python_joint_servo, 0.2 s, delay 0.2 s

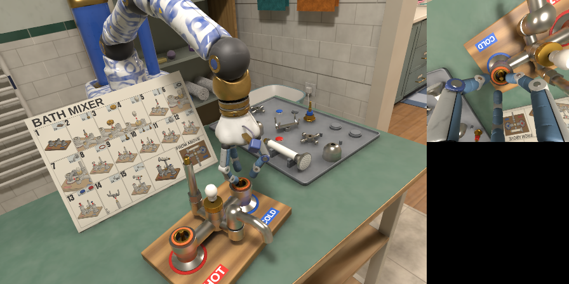R joints -2 58 1 59 -2 61 141, 678 22 114, 3 -2 -100, -74 -67 -2, 32, tips 0 -24 146, 21 12 147, -21 12 147. Torso joints 596. Base. Camera 1071 -266 498, -74 43 -52, 56 81 -13
arm.servo_j([-0.032, 1.017, 0.022, 1.034, -0.041, 1.057, 2.467])
arm.gripper.move(0.032)
arm.move_thumb(0.000, -0.024, 0.146)
arm.move_index(0.021, 0.012, 0.147)
arm.move_middle(-0.021, 0.012, 0.147)
torso.move(0.596)
base.move(0.000, 0.000, 0.000)

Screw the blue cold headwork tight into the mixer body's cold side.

arm.servo_j([-0.099, 0.938, 0.117, 1.150, -0.125, 1.037, 2.262])
arm.gripper.move(0.044)
arm.move_thumb(0.000, -0.030, 0.146)
arm.move_index(0.027, 0.015, 0.147)
arm.move_middle(-0.026, 0.015, 0.147)
